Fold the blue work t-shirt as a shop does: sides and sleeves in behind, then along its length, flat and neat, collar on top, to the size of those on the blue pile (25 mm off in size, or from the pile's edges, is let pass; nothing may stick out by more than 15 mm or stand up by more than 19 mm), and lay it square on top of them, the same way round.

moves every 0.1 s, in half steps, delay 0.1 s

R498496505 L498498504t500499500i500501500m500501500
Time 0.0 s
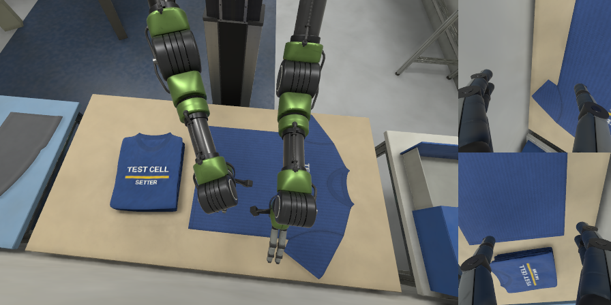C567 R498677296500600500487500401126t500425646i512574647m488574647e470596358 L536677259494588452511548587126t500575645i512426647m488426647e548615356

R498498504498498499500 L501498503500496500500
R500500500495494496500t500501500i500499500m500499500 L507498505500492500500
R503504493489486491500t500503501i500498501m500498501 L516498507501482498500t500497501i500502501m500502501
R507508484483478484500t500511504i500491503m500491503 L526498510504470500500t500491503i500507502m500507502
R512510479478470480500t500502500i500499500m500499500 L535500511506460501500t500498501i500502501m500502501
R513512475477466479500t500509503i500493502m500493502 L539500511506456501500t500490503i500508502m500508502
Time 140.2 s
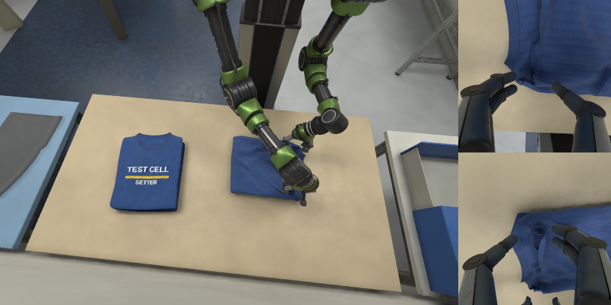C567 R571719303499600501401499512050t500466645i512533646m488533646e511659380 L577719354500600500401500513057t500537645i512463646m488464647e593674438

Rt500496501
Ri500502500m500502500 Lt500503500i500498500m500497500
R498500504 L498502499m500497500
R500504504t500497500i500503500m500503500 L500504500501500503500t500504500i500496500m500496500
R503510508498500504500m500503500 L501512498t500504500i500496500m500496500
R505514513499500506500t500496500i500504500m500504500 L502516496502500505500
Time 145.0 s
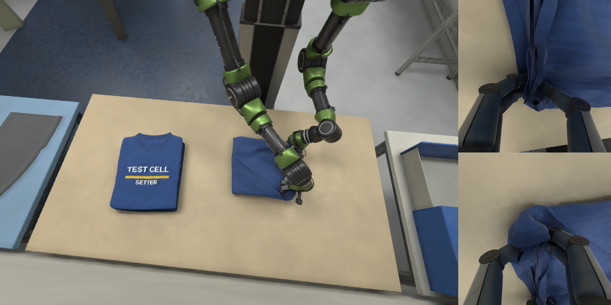C567 R567731307482598502403482513004t500490642i512511645m488511645e514657380 L572731353485599501402485512008t500512642i512487645m488486645e592674436

hold
Ri500490496 Lt500488495
Rm500489496
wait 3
R497496501 L498498504
R497484501e501482498 L498486504e501484498
R497468501e501464498 L498470504e501466498
R499448502e501448498 L498450504e501450498
R499432502i500490496e500442500 L498434504e501444498
R498428504e500442500 L498430504t500487495e501442498
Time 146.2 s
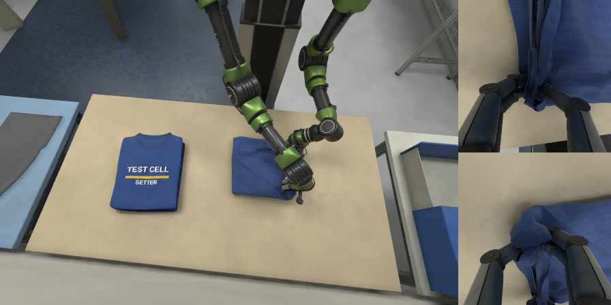C567 R567726307482598502403482513003t500491642i512511645m488511645e514651380 L572726353485599502402485512007t500511643i512487645m488486645e592668437

R498434504e500440500 L499434502e500442496
R499438502i500490496e501440498 L497438501i500511496e500442496
R499440502e502440496 L497440501t500487494m500512495e500442496
R499440502e502440496 L497442501e502442496
R499440502e501440498 L499440502500500500500e499442497
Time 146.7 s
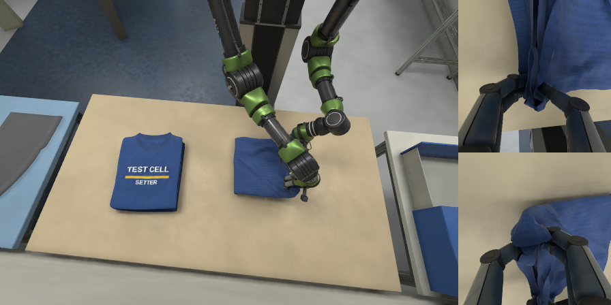C567 R567713307482598502403482513003t500491642i512511645m488511645e514640380 L572714353485599502402485513007t500511643i512487645m488486645e592656437

R497440501e501440498 L499440502e499442497
R497442501e502440496 L499442502e499442497
R497452501e502438495 L499452502e500442496
R499468502e502452495 Le501458498
L498484504
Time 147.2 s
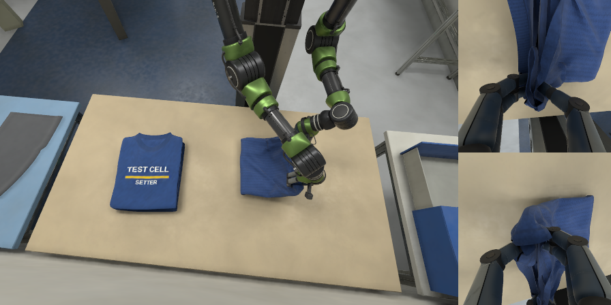C567 R567702307482598502402482513003t500491642i512511645m488511645e514629380 L572703353485599502402485513007t500511643i512487645m488486645e592645436

R498494504 L498494504
hold
hold
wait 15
R495494502500498500500 L495494502
R490488502501498498500 L490486502498498499500
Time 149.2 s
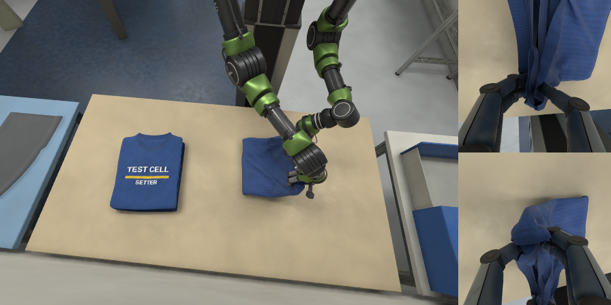C567 R567701307482598502402482513003t500491642i512511645m488511645e514628380 L572702353485599502402485513007t500511643i512487645m488486645e592644436

R481476504502498496500 L481474504496498500500
R471464507500498496500 L473464508494498499500
R457448507499500493500 L459450508492498499500
R444436508498500490500 L448438508491500496500
R431426509499502488500 L437424509489500495500
